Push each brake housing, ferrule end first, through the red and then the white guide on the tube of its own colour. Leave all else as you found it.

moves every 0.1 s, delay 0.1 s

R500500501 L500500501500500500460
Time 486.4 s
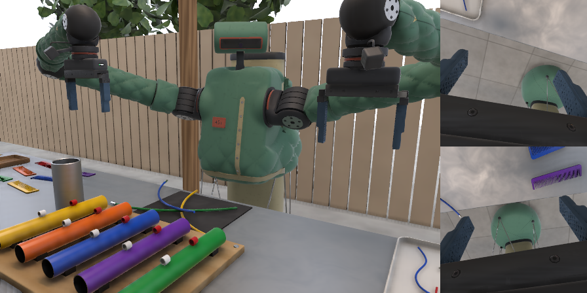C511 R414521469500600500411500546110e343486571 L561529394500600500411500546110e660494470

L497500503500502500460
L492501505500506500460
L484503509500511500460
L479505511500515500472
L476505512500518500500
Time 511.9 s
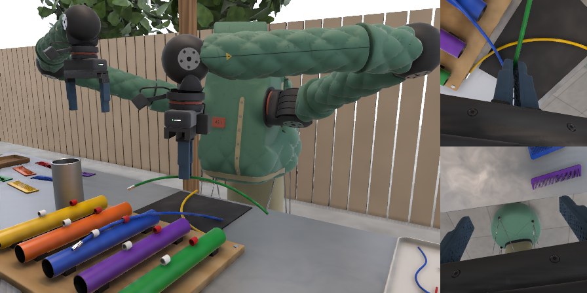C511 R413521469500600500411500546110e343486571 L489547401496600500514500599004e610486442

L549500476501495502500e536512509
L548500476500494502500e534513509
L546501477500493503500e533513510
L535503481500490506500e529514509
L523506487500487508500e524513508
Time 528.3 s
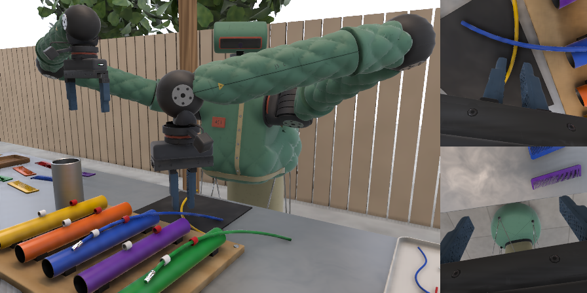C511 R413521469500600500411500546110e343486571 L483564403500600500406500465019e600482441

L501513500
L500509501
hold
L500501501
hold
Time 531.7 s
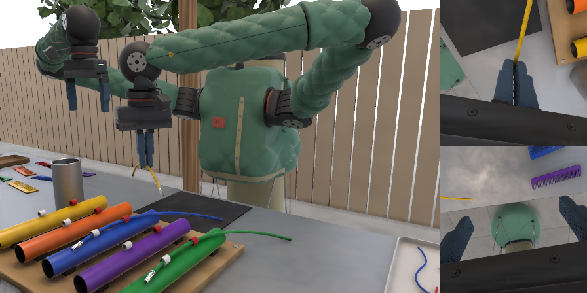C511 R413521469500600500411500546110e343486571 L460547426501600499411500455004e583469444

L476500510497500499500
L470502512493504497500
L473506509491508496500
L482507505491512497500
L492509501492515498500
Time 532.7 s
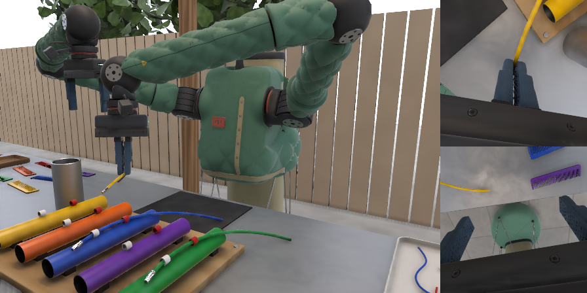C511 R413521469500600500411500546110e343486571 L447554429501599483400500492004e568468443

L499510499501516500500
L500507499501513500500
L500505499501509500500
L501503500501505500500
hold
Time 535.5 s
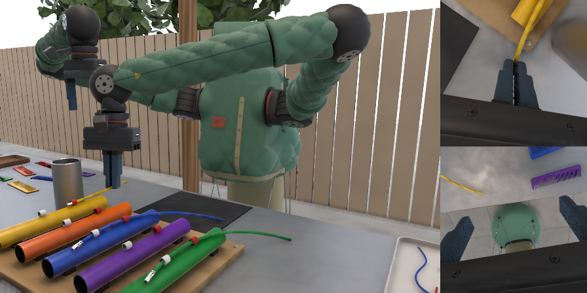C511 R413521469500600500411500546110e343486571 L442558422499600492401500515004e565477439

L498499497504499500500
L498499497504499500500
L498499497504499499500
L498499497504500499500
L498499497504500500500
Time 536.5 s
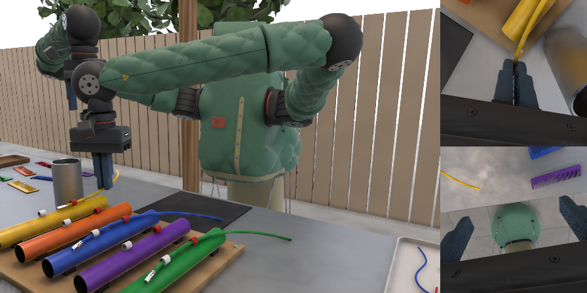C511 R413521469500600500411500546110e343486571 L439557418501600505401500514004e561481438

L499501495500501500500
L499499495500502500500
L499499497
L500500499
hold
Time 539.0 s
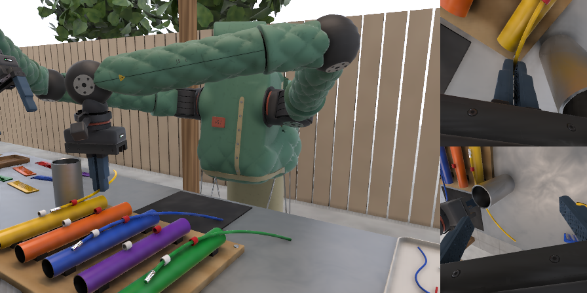C511 R392523423542588479415547523110e345506554 L439557415501600506401500516004e560482438

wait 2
L501500500
L500500499
L500500497500501500500
L499500496
L499500495500501500500
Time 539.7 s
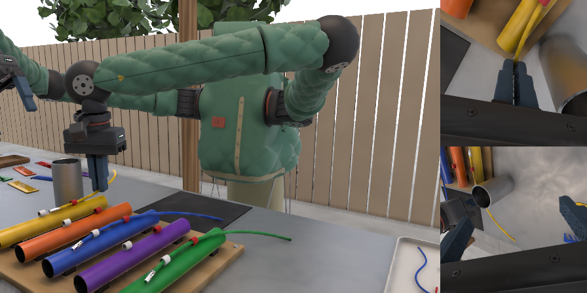C511 R392523423542588479415546523110e345506554 L438557414501600506401500517004e560482438

L499500495500502500500
L499500495
L499500495500502500500
L499500495500502500500
L499500494499502500500
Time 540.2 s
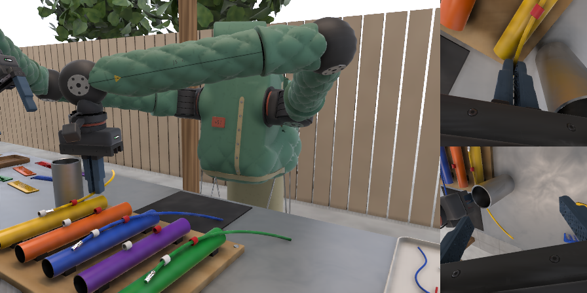C511 R392523423542588479415546523110e345506554 L437557412502600506402500520004e558483437

L499500494499502501500
L500500495499503501500
L500500495499503500500
L499500495499503500500
L499500495499502500500e493500501
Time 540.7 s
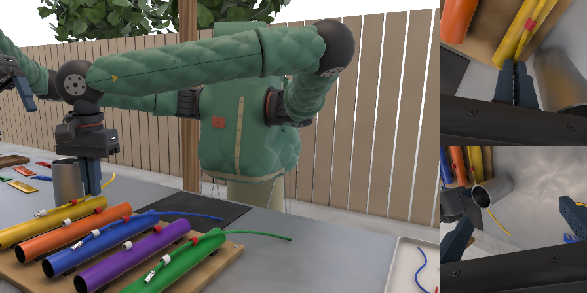C511 R392523423542588479415546523110e345506554 L437557408501600504403500525004e557484437

L499500494499502501500
R502499501 L499499495499503501500
L499501495499503500500
L499500495499503500500
L499500495
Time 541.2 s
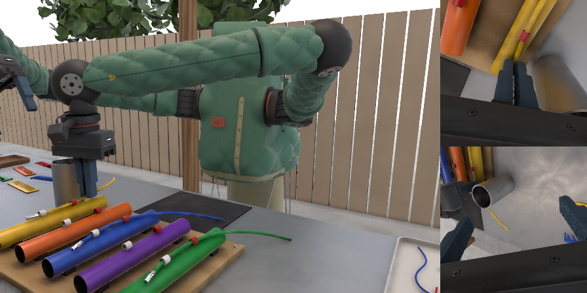C511 R392523423542588479415546523110e345506554 L436558405501600503404500529004e556484437

L499500495499502501500
L499500495499503501500
L499499494499503500500
L499500494499503500500
L499500496
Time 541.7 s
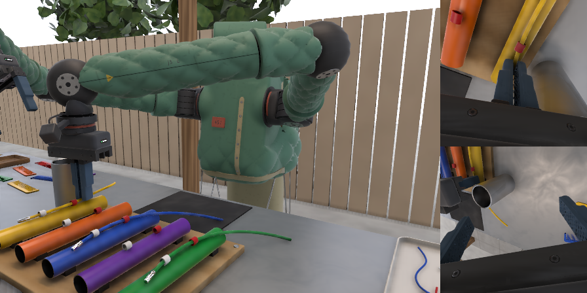C511 R392523423542588479415546523110e345506554 L435557402501600501406500533004e555485437

hold
R501500501
hold
hold
R505499510501501503500 L501500501500500500536
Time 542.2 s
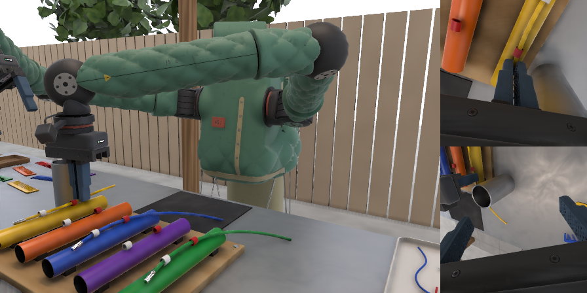C511 R392523423542588479415546523110e345506554 L435557401500600501406500535004e554485437

R511499521503502506500 L501499501
R518498534505503509500e495486516 L502491502499500500500
R522498543506504511500e495481518 L503482503498501501500
R524496549507505513500e496479518 L505471506496502502500
R524497548508505513500e498481515 L507465509495504502500
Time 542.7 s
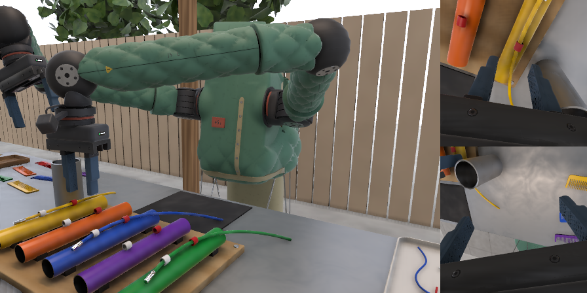C511 R400522440526595484410530532110e342498564 L436551402499600498407500536040e557482438

R525498549509506512500e500480512 L509462514492505503500
R523498548509506512500e501481510 L511465516490506505500
R523498545509505511500e502483507 L511468517490506505500
R521498539508504509500e503485504 L510474515491506504500
R515499530506504507500 L507481511493504504500
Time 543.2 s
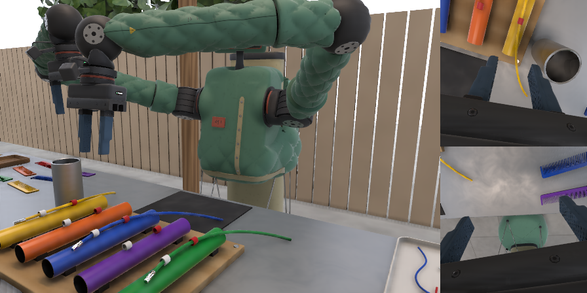C511 R411522464505600496410506543110e342488570 L440534410491598482411500545040e568470442

R510498520504503505500 L505487508496503503500
R506499511 L504493504
hold
R501500501501500500500 L501500501
hold
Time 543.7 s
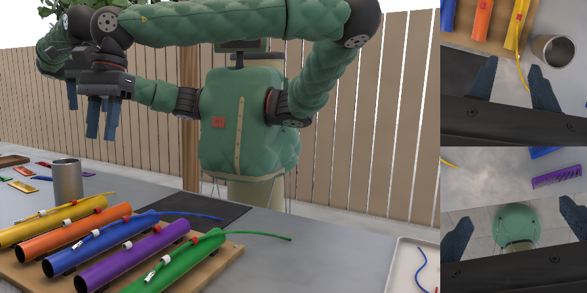C511 R414521469500600500411500546110e343486571 L441530412488597479412500547040e572469443

L501500501499500500500
hold
hold
hold
hold
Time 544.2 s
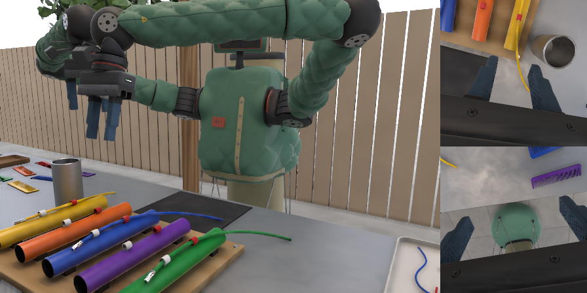C511 R414521469500600500411500546110e343486571 L441530412489597478412500547040e572468443

hold
hold
hold
hold
hold
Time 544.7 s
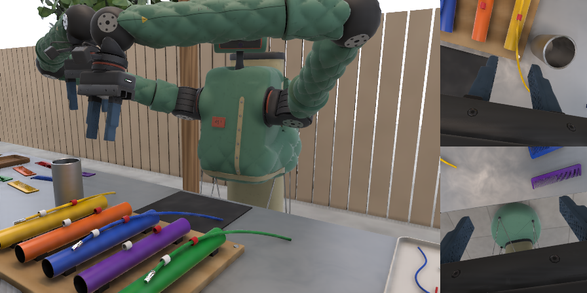C511 R414521469500600500411500546110e343486571 L441530412489597478412500547040e572468443

done
